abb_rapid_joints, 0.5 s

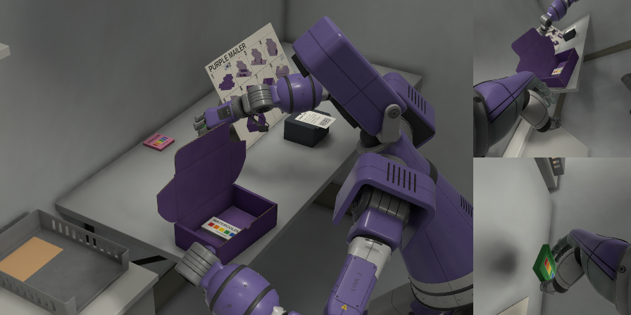R joints 73 74 -49 103 37 -43 -7, 595 -438 124, 42 -57 -71, 82 57 2, 51, tips 15 12 125, 21 80 126, 4 77 125, -13 71 121. L joints 51 65 -11 110 107 -77 -50, 435 254 145, 4 -17 -98, -26 95 -17, 30, tips 15 -24 124, 21 -70 125, 4 -70 125, -13 -70 121. Torso joints 375. Base. Camera 111 1441 1273, 18 -82 -54, -98 -21 0
T_ROB_R: MoveAbsJ [72.6,74.3,-48.9,102.5,37.0,-42.8,-7.0], vmax, fine, tool0;
T_ROB_R: g_MoveTo 51.4;
T_ROB_R: Set_thumb [14.7,11.9,124.6];
T_ROB_R: Set_index [21.2,79.6,125.6];
T_ROB_R: Set_middle [3.6,76.9,124.8];
T_ROB_R: Set_ring [-12.7,71.5,121.3];
T_ROB_L: MoveAbsJ [50.8,65.4,-10.8,109.5,107.4,-77.0,-49.8], vmax, fine, tool0;
T_ROB_L: g_MoveTo 30.4;
T_ROB_L: Set_thumb [14.5,-24.3,124.0];
T_ROB_L: Set_index [20.8,-69.7,125.1];
T_ROB_L: Set_middle [4.1,-69.7,125.2];
T_ROB_L: Set_ring [-12.7,-70.2,121.5];
Set_torso [374.7];
Set_base [0.0,0.0,0.0];

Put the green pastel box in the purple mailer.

T_ROB_R: MoveAbsJ [72.8,73.8,-49.0,102.0,37.2,-42.8,-7.5], vmax, fine, tool0;
T_ROB_R: g_MoveTo 36.3;
T_ROB_R: Set_thumb [16.1,26.8,122.5];
T_ROB_R: Set_index [20.7,68.9,124.2];
T_ROB_R: Set_middle [3.8,72.4,123.8];
T_ROB_R: Set_ring [-12.7,72.0,121.3];
T_ROB_L: MoveAbsJ [51.4,65.0,-11.4,109.0,107.1,-77.3,-49.8], vmax, fine, tool0;
T_ROB_L: g_MoveTo 30.6;
T_ROB_L: Set_thumb [14.8,-24.5,124.0];
T_ROB_L: Set_index [20.7,-69.2,125.0];
T_ROB_L: Set_middle [4.1,-69.5,125.2];
T_ROB_L: Set_ring [-12.6,-70.1,121.5];
Set_base [-101.7,4.5,-0.1];
